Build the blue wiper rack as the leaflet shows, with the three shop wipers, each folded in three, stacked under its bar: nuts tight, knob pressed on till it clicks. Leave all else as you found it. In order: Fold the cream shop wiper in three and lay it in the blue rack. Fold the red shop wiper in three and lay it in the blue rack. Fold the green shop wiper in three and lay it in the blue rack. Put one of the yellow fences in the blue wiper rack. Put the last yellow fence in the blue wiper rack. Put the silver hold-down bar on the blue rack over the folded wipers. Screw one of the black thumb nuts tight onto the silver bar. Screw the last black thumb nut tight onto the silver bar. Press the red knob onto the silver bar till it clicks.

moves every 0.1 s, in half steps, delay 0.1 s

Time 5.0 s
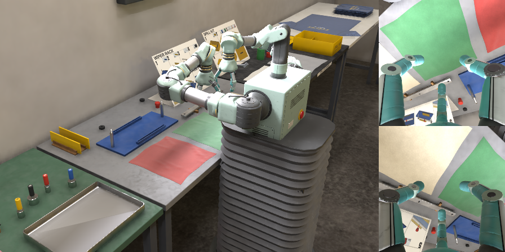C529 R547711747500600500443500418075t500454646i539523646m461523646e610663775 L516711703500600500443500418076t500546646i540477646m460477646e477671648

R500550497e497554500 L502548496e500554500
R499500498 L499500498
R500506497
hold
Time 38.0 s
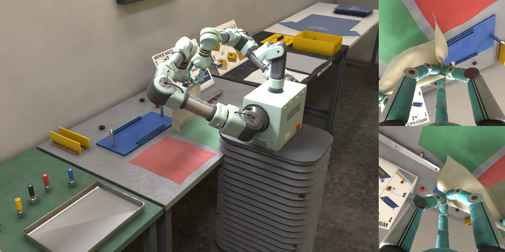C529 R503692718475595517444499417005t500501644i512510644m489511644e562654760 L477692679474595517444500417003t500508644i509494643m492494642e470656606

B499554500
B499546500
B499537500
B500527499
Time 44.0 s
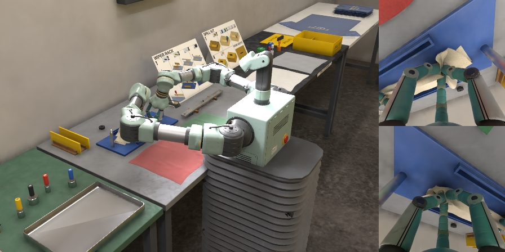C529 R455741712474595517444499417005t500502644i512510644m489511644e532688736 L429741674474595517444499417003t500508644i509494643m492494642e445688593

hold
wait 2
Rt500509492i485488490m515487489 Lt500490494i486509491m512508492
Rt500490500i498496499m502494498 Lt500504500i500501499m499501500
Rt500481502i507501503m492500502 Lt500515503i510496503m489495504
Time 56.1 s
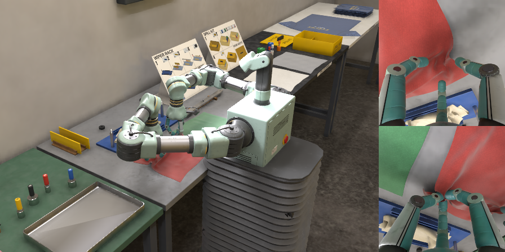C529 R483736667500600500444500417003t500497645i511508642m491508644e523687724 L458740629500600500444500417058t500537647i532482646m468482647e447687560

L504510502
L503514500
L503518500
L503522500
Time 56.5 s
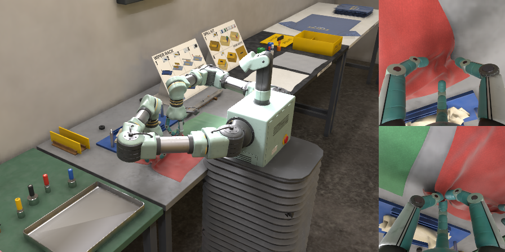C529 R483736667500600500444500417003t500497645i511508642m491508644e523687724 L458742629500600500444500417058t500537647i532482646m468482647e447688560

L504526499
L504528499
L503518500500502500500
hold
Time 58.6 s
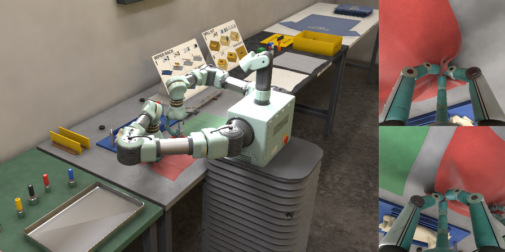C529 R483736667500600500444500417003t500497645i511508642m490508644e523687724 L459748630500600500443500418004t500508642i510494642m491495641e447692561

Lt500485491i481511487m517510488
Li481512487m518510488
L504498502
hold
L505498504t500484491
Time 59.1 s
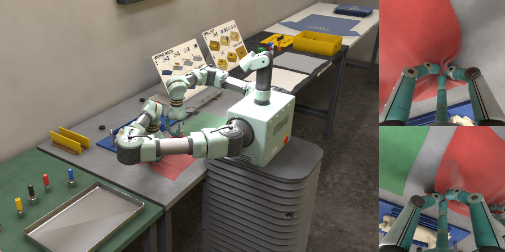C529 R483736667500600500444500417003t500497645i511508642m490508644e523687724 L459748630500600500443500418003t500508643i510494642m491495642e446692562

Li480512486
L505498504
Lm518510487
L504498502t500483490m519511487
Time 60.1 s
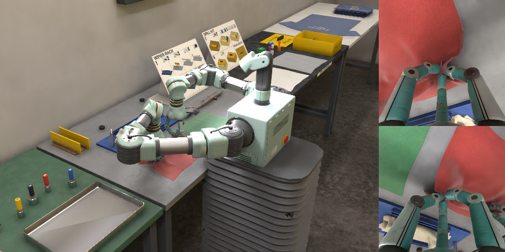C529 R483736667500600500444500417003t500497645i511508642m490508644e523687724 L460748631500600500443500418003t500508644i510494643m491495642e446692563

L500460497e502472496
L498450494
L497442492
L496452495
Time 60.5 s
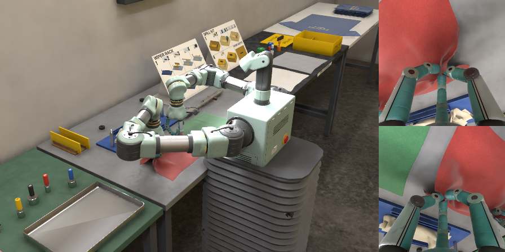C529 R483736667500600500444500417003t500497645i511508642m490508644e523687724 L459742631500600500443500418003t500507644i510494643m492495642e447688562

L499472498
hold
L503496500
hold
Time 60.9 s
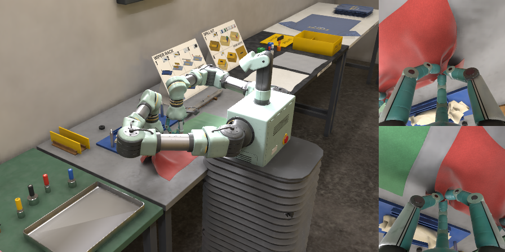C529 R483736667500600500444500417003t500497645i511508642m490508644e523687724 L458736630500600500443500418003t500507644i510494643m492495642e447684562

hold
Lm520511486
hold
R502490503 L503490500
R503460510502500503500 L501460509502500503500i478513484
R504426519504500505500 L503426518504500505500
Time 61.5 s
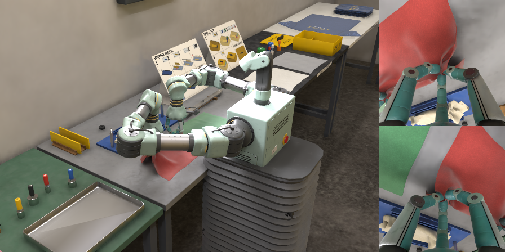C529 R483736667500600500444500417003t500497645i511508642m490508644e523687724 L459736630500600500443500418003t500507644i510494643m492495643e447684562

R508402524506500508500 L505400524506500508500
R508394529506500508500 L506394525504498509500
R508394531507500510500 L505394531505500511500
R507398537507500510500 L504398536507500510500
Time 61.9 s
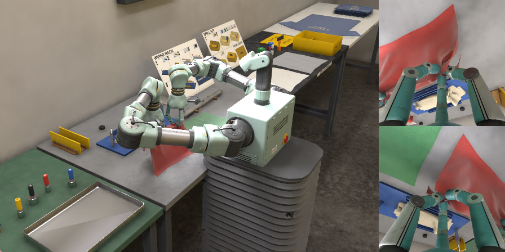C529 R484721671496600503444500417003t500497645i511508642m490508644e526675726 L459721634496600503443500418003t500507644i510494643m492495643e448675565

R508402549509500513500 L504402546509500513500
R510406562510500517500 L505406558513500518500
R507414574514500522500 L503414569514500522500
R502424580515500521500 L498422576514500522500
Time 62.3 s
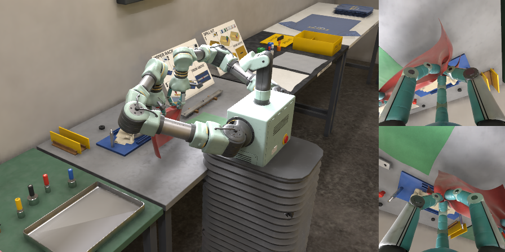C529 R484703680488599508444500417003t500497645i511508642m490508644e534661728 L459703642488599509443500418003t500507644i510494643m492495643e450664572

R486440579514500519500i483488488 L482440575511500519500
R470456574511500515500 L463458569511500515500
R449478566 L446478562
R435492560 L432492557
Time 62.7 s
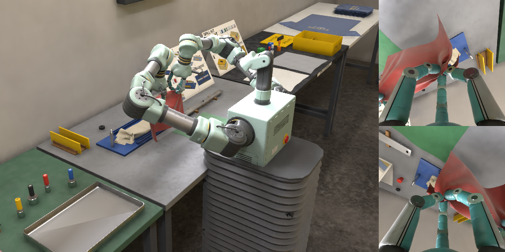C529 R482692694476596516444500417003t500497645i511508642m490509644e544653733 L455691656476596516443499418003t500507644i510494643m492495643e453656582

R426500554 L424500555
R423502554 L420504553501498502500
R423504554 L422504552
R429506552 L426504548
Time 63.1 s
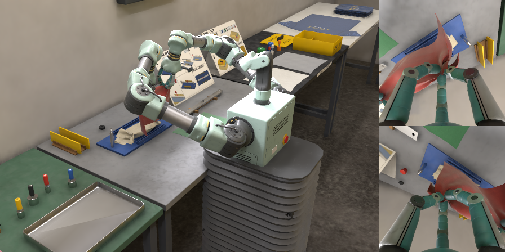C529 R468691705475595517444500417003t500497645i511508642m490509644e541654730 L442691667475595517444500417003t500507644i510494643m492495643e453656590

R453504534 L449502532
R479500515
hold
hold
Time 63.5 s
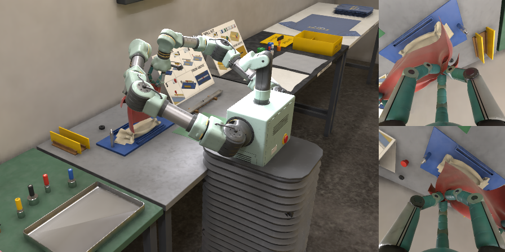C529 R458692712475595517444500417003t500498645i511509642m490509644e536655727 L432692674475595517444500417003t500507644i510494643m492495643e454657597

R504498499501500502500
hold
hold
hold
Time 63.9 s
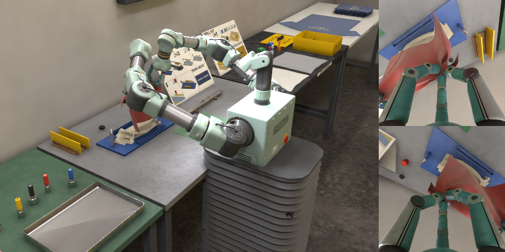C529 R458692712474595517444500417003t500498645i511509642m490509644e536655727 L432692673474595517444500417003t500507644i510494643m492495643e454657596

hold
hold
hold
R513504493 L513504493
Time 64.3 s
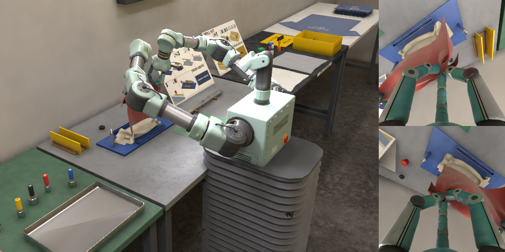C529 R458692712474595517444500417003t500498645i511509642m490509644e536655727 L432692673474595517444500417003t500507644i510494643m492495643e454657596

R521512488 L521512488
R513524493 L513524493
R494534505 L494534505
R477544516e477542502 L477544516
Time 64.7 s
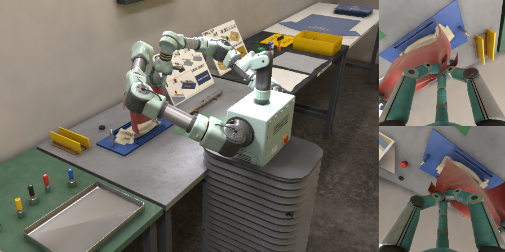C529 R460694711474595517444500417003t500498645i511509642m490509644e537656729 L434694672474595517444500417003t500507644i510494643m492495643e453658595

R471548521 L468548521
R468550524 L466548522
R466548525 L466548525
R464548526 L466548525
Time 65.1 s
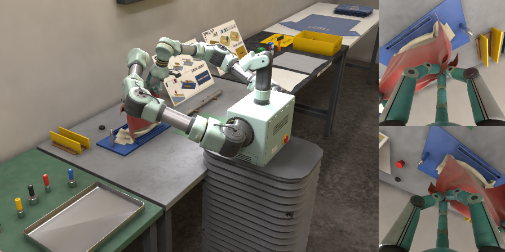C529 R455703714475595517444500417003t500498645i511509642m490509644e534663729 L428703676475595517444500417003t500507644i510494643m492495643e451664598

R464550529 L463548527
R464550529 L460548527
R461550528 L461550528
R461550528 L460550527
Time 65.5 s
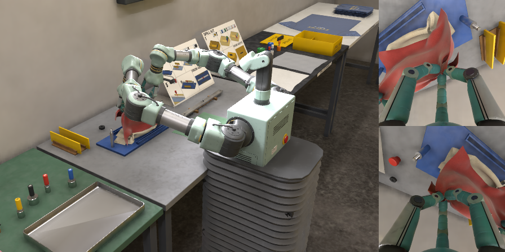C529 R448712719475595517444500417003t500498645i511509642m490509644e529670728 L421712681475595517444500417003t500507644i510494643m492495643e450670603

R463548527 L462550525
R466548525 L465546523
R475544520 L474542519
R495536506 L494536505
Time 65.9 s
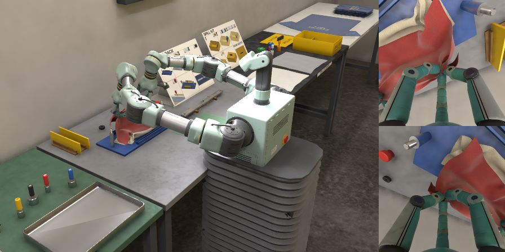C529 R440722724475595517444500417003t500498645i511509642m490509644e524677724 L414722686475595517444500417003t500507644i510494643m492495643e450677609

R516526491 L515526489
R537518476 L537518476
R548514470 L546512469
R551516468 L550514466
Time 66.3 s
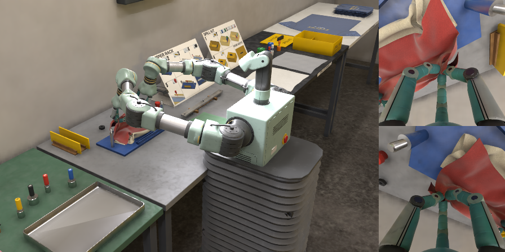C529 R441728724474595517444500417003t500498645i511509642m490509644e525680726 L414728685474595517444500417003t500507644i510494643m492495643e449680607

R548520470 L546518469
R543524474 L542524472
R540526476 L538528475
R535528480 L534530478
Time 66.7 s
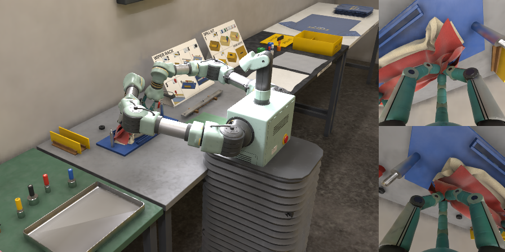C529 R449732718474595518444500417003t500498645i511509642m490509644e530682733 L423732679474595517444500417003t500507644i510494643m492495643e447682600

R531530482 L530530480
R527532483 L527532483
R522532486 L521530485
R514522492 L513520491
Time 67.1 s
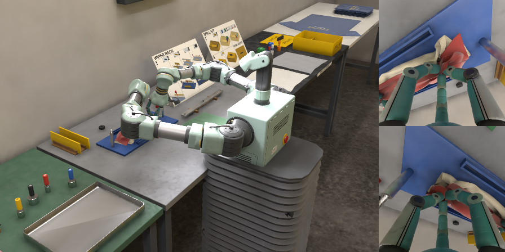C529 R455738715474595517444500417003t500498645i511509642m490509644e533686736 L428738676474595517444500417003t500507644i510494643m492495643e445686595

hold
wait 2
Rm523484483 Li479513485
Rt500511492i489491493m516488489 Lt500490493i485509490m513508491
Rt500493499i500498500m501496498 Lt500505499i499501499m499500499
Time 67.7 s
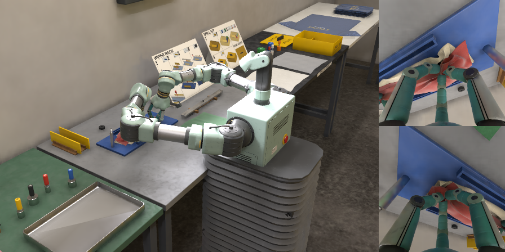C529 R456741714474595517444500417003t500498645i511509642m490509644e533688737 L429741675474595517444500417003t500507644i510494643m492495643e445688594

Rt500482501i509503504m491502502 Lt500515502i510495503m489494503
Rt500479501i510504504m489505502 Lt500516503i512494504m487492504
Rt500483502i511505504m488506503 Lt500513503i512493504m488492504
Rt500493501i505502502m494503501 Lt500505501i506497502m495496502
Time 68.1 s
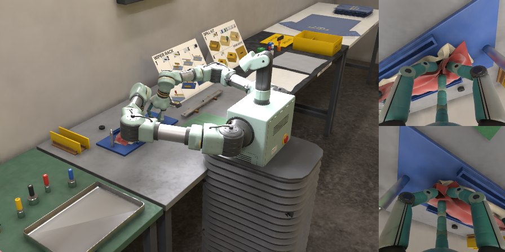C529 R456741714475595517444500417025t500479646i518511646m483510646e533688737 L429741675474595517444500417026t500522646i518490646m482490645e445688594

Li501499500m499499501
Rt500501500 Lt500499500
Ri499500500m501500500
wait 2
R508474494 L508476497
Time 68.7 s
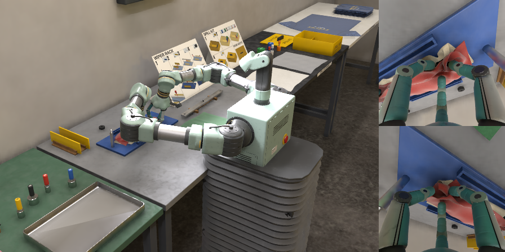C529 R456741714474595517444500417031t500476646i520512647m480512646e533688737 L429741675474595517444500417032t500524647i521488647m480488647e445688594

R514450492 L513454493
R519432489498500497500 L519436489499502498500
R525432484495500494500 L524432485496502495500
R535430477494502492500 L532432479494500492500
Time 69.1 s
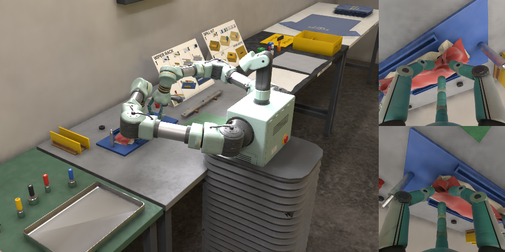C529 R458733712475595517444500417031t500476646i520512647m480512646e534683737 L431733673475595517443500418031t500524647i521488647m480488647e445684593

R549430469494502492500 L543434474493500490500
R565436470493502490500 L558438470493500490500
R580446477493500490500t500496500i504502500m496502500 L572444473493502490500t500504500i503498500m497498500
R593466502493500490500t500488500i511506500m489507500 L586460489493502490500t500512500i511494500m489494500
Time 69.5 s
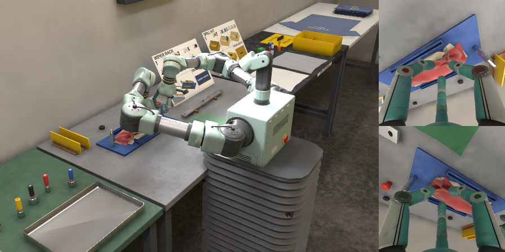C529 R467721707481597513443500418031t500476646i520512647m480512646e537674737 L440722668481597513443500418032t500524647i521488647m480488647e447676592

R604486524493500490500t500480500i518510500m482511500 L596478509493502490500t500520500i518490500m482490500
R611504548493502490500t500482500i517509500m483509500 L604498534493500490500t500518500i517491500m483491500
R614514558493502490500m489506500 L610512549493500490500i511494500
R617518563492502489500 L613518557493500490500
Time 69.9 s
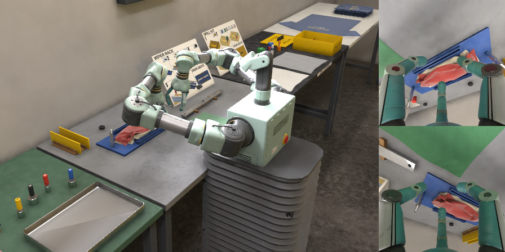C529 R486719712486599509443499418069t500457647i537521647m463521647e548672745 L457718671486599509443500418069t500543647i537479647m463479647e448672596

R618518560492500489500 L613518557493502490500t500502500
R618518560493500490500 L613518554493502490500
R618518560495500489500 L613520554493502490500
R616518561495502489500 L613518554495500489500
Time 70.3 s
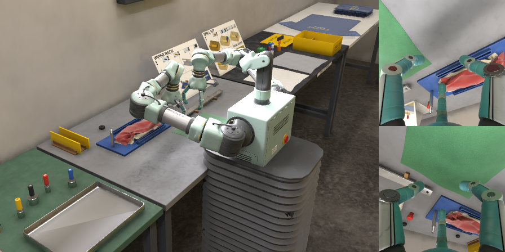C529 R508723723492600504442499418075t500454647i540523647m461523647e568676756 L478722681492600505442499419075t500546647i539477647m460477647e452673613

R612518559495502489500 L608520553495500489500
R595528549495500489500 L591530543496500491500
R572536534496500491500 L567536531495502494500
R540528518 L538528515
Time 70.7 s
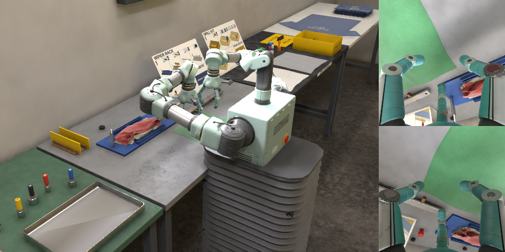C529 R528728734498600501442499419075t500454646i540523647m461523647e590680761 L497727691498600501442499419075t500546647i540477647m460477647e460677630

R516512505 L515512504500500497500
L502502499
hold
hold
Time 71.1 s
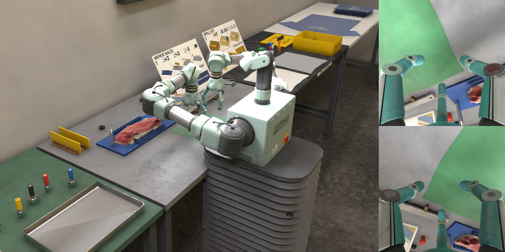C529 R531731735500600500442500419075t500454646i540523647m461523647e595683762 L500730692500600500442500419075t500546647i540477647m460477647e462680634

hold
hold
R499496496 L499496496
hold
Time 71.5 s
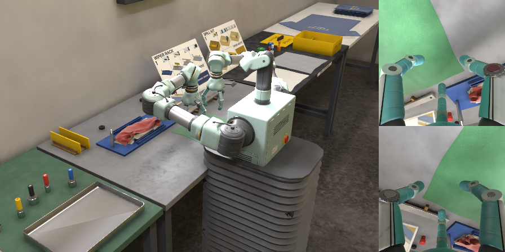C529 R531731735500600500442500419075t500454646i540523647m461523647e595682762 L500730692500600500442500419075t500546647i540477647m460477647e462680634

hold
hold
L500498497
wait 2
R499520496 L503522500499502498500t500507500i506496500m494496500
R499544496500502500500 L502546503
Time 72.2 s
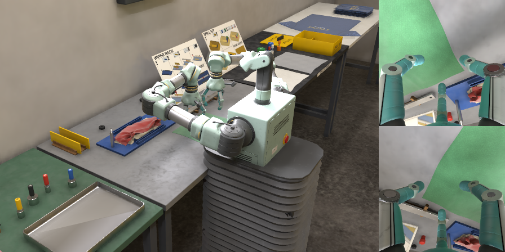C529 R531730735500600500442500419075t500454646i540523647m461523647e595682762 L499730692500600500442500419075t500546647i540477647m460477647e461680634

R499560496 L504562505
R499558496500504500500 L504560505500502500500
R499550496 L505550504
R500542497 L503542500
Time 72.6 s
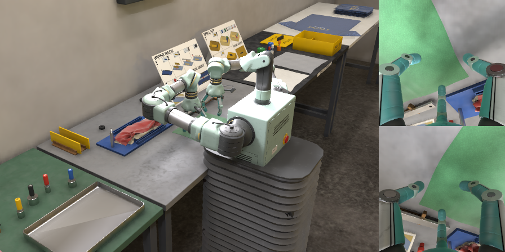C529 R531740735500600500441500420075t500454646i540523647m461523647e595688763 L500740693500600499441500419089t500553647i545474647m455474647e461687635

R500534497500500500500 L502534499
R500528497 L500528497
R500516497 L500518497
hold
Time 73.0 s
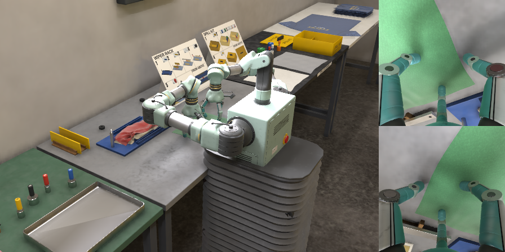C529 R531747735500600500440500420075t500454646i540523647m461523647e595692763 L500747694500600500440500420089t500553647i545474647m454474647e461692636

hold
Ri500501500 Li501500500
hold
Rt500504500i496499500m504499500 Lt500496500i497502500m503502500
R500502497t500512500i489495500m510494500 L502504499t500488500i489506500m510506500
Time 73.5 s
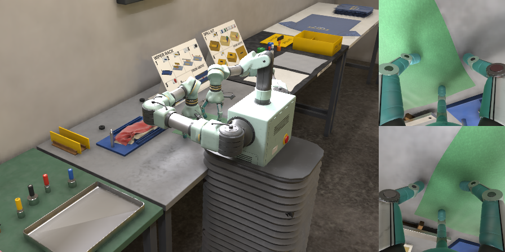C529 R531748735500600500440499420075t500454647i540522646m460522646e595692763 L500748694500600500440501420089t500553647i545474646m454474647e461693635

Rt500512500
R499502496t500512500i497499500m511494500 L502504499t500488500i489506500m511506500
Rt500512500i502502500m511494500 L502504499t500488500i501499500m499499500
R499504496t500512500m500501500 L502504499t500488500
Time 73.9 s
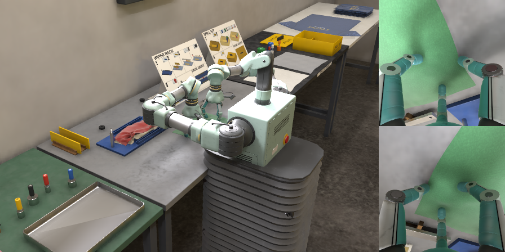C529 R530748734500600499440499420060t500466647i536520647m465519647e595692763 L500748694500600501440501420076t500541647i541477647m457476647e461693636

Rt500512500 L503504498t500487500
R503504493t500512500 L504504499t500487499
R501502494t500504498i493498499m508496498 L506504501t500486499
Rt500511494i480490496m521489494 Lt500486499
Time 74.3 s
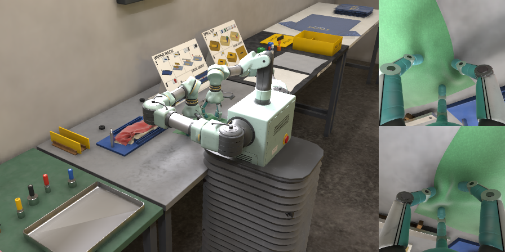C529 R530748734499600500440500420052t500480647i537521646m466519646e594692763 L501748694500600500441500420068t500528647i542477646m456476646e462693636

R498504494t500519489i469483489m532482487 L504504502t500495499i498500500m503500500
R496502495t500519489i469483487m529484486 Lt500493496i484507498m517507498
Rt500515493i479488490m519489490 L504502502t500486492i472514493m529514494
R499496496t500511496i490494496m513492494 Lt500480489i465518488m536517489
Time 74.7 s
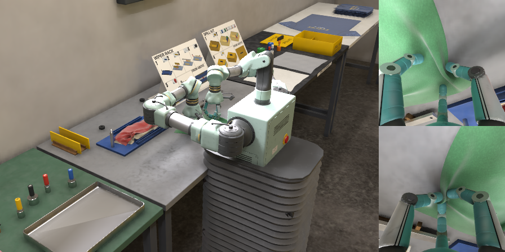C529 R530749734500600500440500420005t500495639i512508639m490507639e593693763 L501748695500600500440500420058t500516645i541479646m457478646e462693637

Rt500511496 L503502498t500483491i473515489m528515489
R498496494t500513494i490493495m515490492 L502498499t500487495i483509493m517510493
R498496494t500515492i488492493m516489490 L503498500t500490497i489507496
R498498494t500516492i487491493m517488489 L503496500t500489496i488507495m510507496
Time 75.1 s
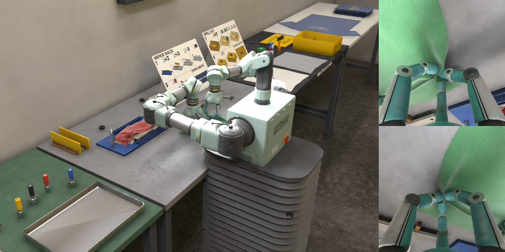C529 R530748733500600500440500420004t500496642i510507640m490508641e593692763 L502749695500600500440500420005t500500638i513492639m487492639e462693637

Rt500517491i486491492m518487488 L503496500t500487494i486509493m513509493
R498498494i486490491 L503496500t500484492i483511491m515510491
Rt500517490i485489490m519486487 L503498500t500483492m515510491
R498498494i486489490 L503498500t500485492i485511491m514510492
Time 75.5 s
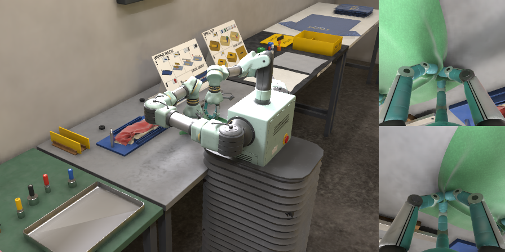C529 R529748733500600500440500420003t500497643i510508642m490509643e592692763 L502748696500600500440500420006t500499642i513490642m487490642e463693638

Rt500516491i487490491m517487488 L503500500t500487493i487511492m512510493
R498500494t500515491i488491492m516488489 L503500500t500489494i489510494m510509495
R498500494t500513493i490492494m514489491 L503500500t500491495i491508495m507508496
R498500494t500512494i492493495m512490492 L503500500t500493496i493507496m505506497
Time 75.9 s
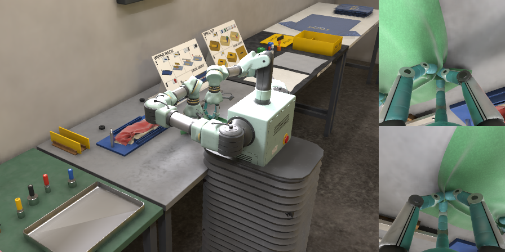C529 R529748732500600500440500420003t500497644i510509642m491509643e592692763 L502748696500600500440500420009t500497643i513489643m487489643e463693638

Rt500510495i494494496m511491494 L503500500t500494498i496505498m503505498
R498500494t500509495i496495497m509491494 L503500500t500497499i499504499m500503500
Rt500511494i493493496m511490493 L503500500t500498500i501503500m498502501
R498500494t500518489i485488490m520485486 L504500502i501502500m497501501
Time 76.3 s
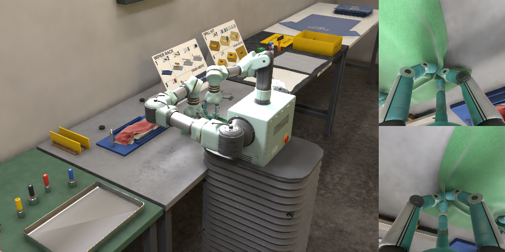C529 R529748732500600500440500420004t500497645i511509643m490509644e591692763 L503748697500600500440500420009t500498644i514489644m486489644e463693639

R498500494t500519487i483487487m522484483 Lt500499500i502501501m497500501
Rt500520487i482487487 L504502502t500499500i502500501m497499501
R498502494m522484483 Lt500498499i500501500m500501500
L503502500t500491495i490506495m509506496
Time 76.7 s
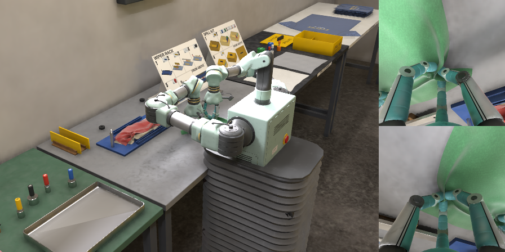C529 R528748731500600500440500420003t500497645i510509643m491509644e591692763 L503748697500600499440500420011t500499645i516490645m483490645e464692639

L504502502t500483489i480511488m519511489
Lt500480486i476514484m523513485
R499500496 L503500500t500481486m522513485
R499494496 L502492499
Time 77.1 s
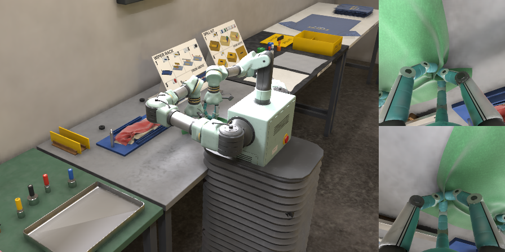C529 R528748731500600500440500420003t500497645i510509643m491509644e591692763 L503748698500600499440500420009t500496644i514490644m486491644e464693640

R500484497 L502484499
R502470499 L499468496
R504456502 L497456492
R505446504 L495446489
